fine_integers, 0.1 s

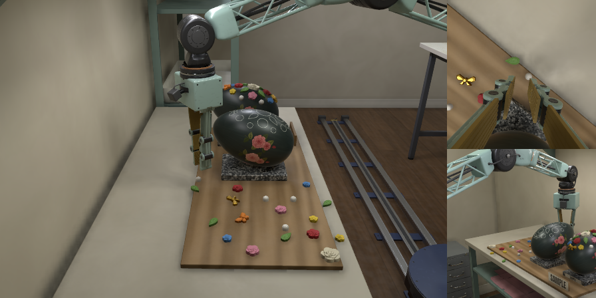R 1065 272 948, -2 0 -100, 54 -84 -1, 27. Base. Camera 965 1257 1446, 4 -90 -43, -100 -4 -1
106489,27155,94769,-30083,-8736,243,2697,0,0,0

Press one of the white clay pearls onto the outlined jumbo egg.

107748,26296,92869,-30162,-8756,-42,2697,5,5,-1
